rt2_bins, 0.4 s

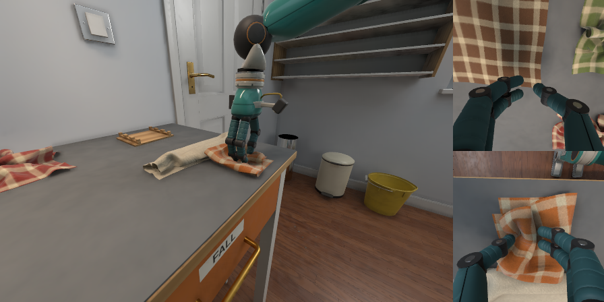R 345 -383 197, 0 3 -100, -8 100 3, 34, tips 0 -29 146, 12 22 146, -12 22 146. L 511 197 272, 1 0 -100, 100 0 1, 14, tips 0 16 145, 12 -15 146, -12 -15 147. Base. Head -52 22. Camera 156 -73 349, 58 -73 -37, -78 -62 0

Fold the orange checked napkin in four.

0 129 124 128 128 128 128 150 128 123 128 128 133 128 128 133 128 128 128 128 128 128 128 226 128 128 128 128 128 128 128 128 128 128 128 128 128 128
